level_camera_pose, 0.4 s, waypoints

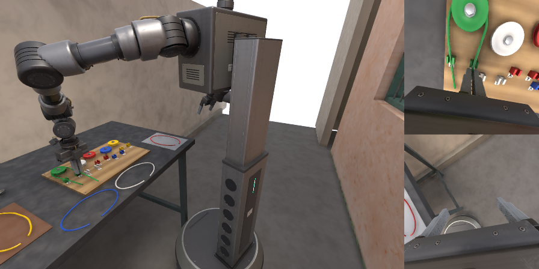R 26 415 1316, -30 91 30, 70 0 71, 110. L -548 508 707, 0 100 0, 45 0 89, 4. Base. Camera 1353, 1 42 91, 100 -1 0
R506604579470591530570500571110 L363627427500600500545500589004 B500500500

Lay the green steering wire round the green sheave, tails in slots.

R507604579 L364627426501600500546499589000
